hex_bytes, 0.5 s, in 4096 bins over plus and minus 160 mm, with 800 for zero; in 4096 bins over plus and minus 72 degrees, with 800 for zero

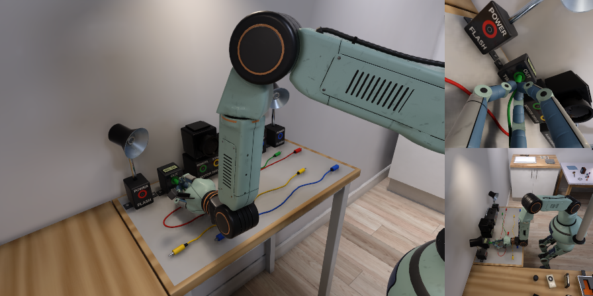R -142 444 646, -59 18 79, 63 -50 59, 0, tips 0 -13 146, 4 1 147, -4 1 148. Base. Camera 494, -3 46 89, 100 6 0

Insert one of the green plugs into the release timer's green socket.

7FC7F9795800800800D9980061C926A9F989A1A54A995A30800800800
